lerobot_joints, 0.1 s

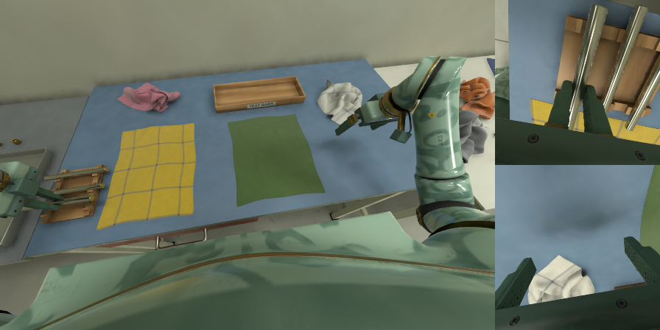R joints 16 40 10 120 163 150 130, 417 -405 960, 26 0 -97, -2 100 -1, 110. L joints -9 59 23 117 115 -136 -26, 322 479 934, -1 0 -100, 100 1 -1, 15. Torso joints 347. Base. Camera 126 -9 1365, 47 -7 -88, -15 -99 0
{"right_j1.pos": 15.8, "right_j2.pos": 39.8, "right_j3.pos": 10.3, "right_j4.pos": 120.4, "right_j5.pos": 162.6, "right_j6.pos": 150.0, "right_j7.pos": 129.7, "right_grip.pos": 100, "left_j1.pos": -9.4, "left_j2.pos": 58.6, "left_j3.pos": 22.7, "left_j4.pos": 117.0, "left_j5.pos": 115.5, "left_j6.pos": -136.3, "left_j7.pos": -25.8, "left_grip.pos": 14, "t1.pos": 347.4, "forward.pos": 0.0, "left.pos": 0.0, "turn_left.pos": 0.0}

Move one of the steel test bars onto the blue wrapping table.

{"right_j1.pos": 15.8, "right_j2.pos": 39.8, "right_j3.pos": 10.3, "right_j4.pos": 120.4, "right_j5.pos": 162.7, "right_j6.pos": 149.9, "right_j7.pos": 129.6, "right_grip.pos": 100, "left_j1.pos": -8.1, "left_j2.pos": 61.1, "left_j3.pos": 18.4, "left_j4.pos": 120.4, "left_j5.pos": 115.9, "left_j6.pos": -133.9, "left_j7.pos": -21.2, "left_grip.pos": 9, "t1.pos": 347.5, "forward.pos": 0.0, "left.pos": 0.1, "turn_left.pos": 0.0}
